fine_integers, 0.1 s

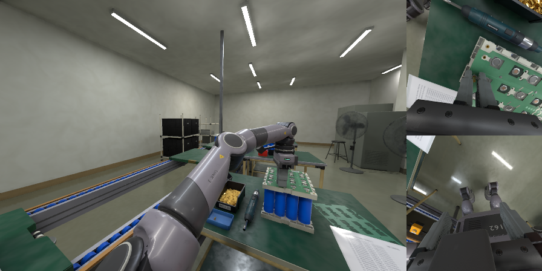R 341 20 359, 0 0 -100, 0 -100 0, 94. L 537 488 165, -1 0 -100, 55 84 -1, 12. Camera 86 88 408, 30 95 -11, 95 -30 0
34065,2018,35882,-31400,-14,-9,9400,53652,48829,16474,-8913,-30055,59,1225

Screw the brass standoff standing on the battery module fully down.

34051,2005,35887,-31400,-14,-11,9400,53658,48837,16567,-8915,-30054,58,25
